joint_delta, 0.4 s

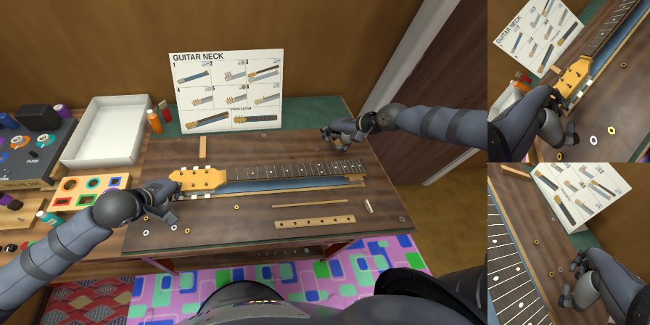R joints 88 68 -118 88 102 -24 -16, 553 -395 930, -1 0 -100, 89 45 -1, 16, tips 17 24 107, 17 67 108, 6 43 74, -10 40 66, -22 39 60. L joints 17 48 -46 130 25 -70 37, 413 151 921, 0 0 -100, -91 41 0, 16, tips 17 -24 106, 17 -67 107, 7 -43 74, -10 -40 66, -21 -39 59. Torso joints 791. Base. Head -9 54. Camera 122 -11 1494, 58 -9 -81, -16 -99 0

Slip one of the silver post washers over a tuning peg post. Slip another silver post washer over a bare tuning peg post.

R389422617357694432199495t500504499i500496499m500501500r500500499l500500499 L442578493519520611448499t500500500i500502500m499500500r500500499l500500500 B500500500
